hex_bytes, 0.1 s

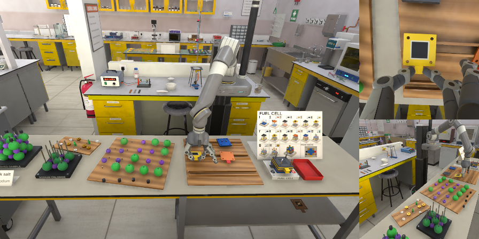R 114 717 846, 0 100 0, 100 0 4, 17, tips 0 -22 176, 30 105 171, 0 18 178, -30 103 173. Base. Camera 775, 2 49 87, 100 -3 0

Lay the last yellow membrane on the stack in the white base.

7E28967907FC811800FBD8008008008007F4808800800800800800800800800800
